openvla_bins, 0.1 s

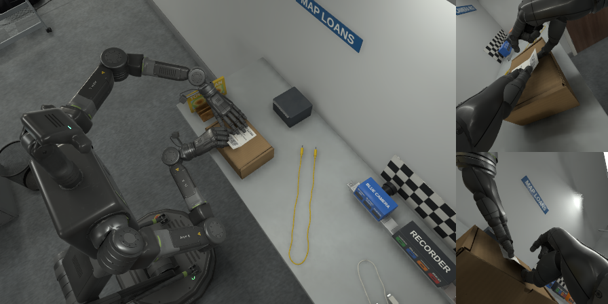R 5 -50 1257, 88 5 48, 39 -67 -63, 26, tips 15 17 124, 15 75 126, 6 43 74, -10 40 66, -22 39 60. L -12 -117 1371, 23 56 79, -67 -50 55, 30, tips 56 -104 74, 27 -143 97, 4 -155 101, -18 -144 98, -39 -121 88. Base. Camera 1185, -10 -48 -87

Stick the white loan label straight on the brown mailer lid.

125 129 126 128 128 128 107 128 127 128 128 129 128 128 128 128 128 128 128 128 128 128 128 128 128 128 128 128 39 128 128 128 128 128 128 128 128 128 128 128 128 128 128 128 128 128 128
